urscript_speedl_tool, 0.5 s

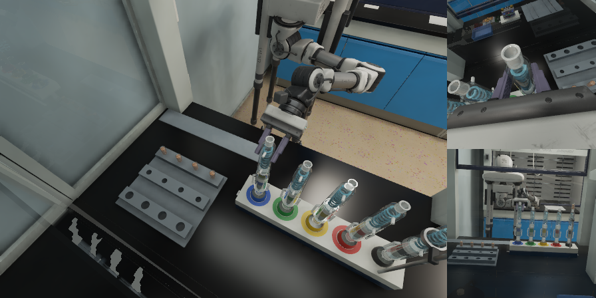R 93 504 332, -50 53 -69, -81 0 59, 37. Base. Camera 862, -4 82 57, 100 4 0

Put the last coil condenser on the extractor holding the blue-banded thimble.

speedl(in_tool([-0.035, 0.000, 0.022, 0.00, -0.02, -0.01]), a=5)
rq_move(182)
set_base([0.000, 0.000, 0.000])
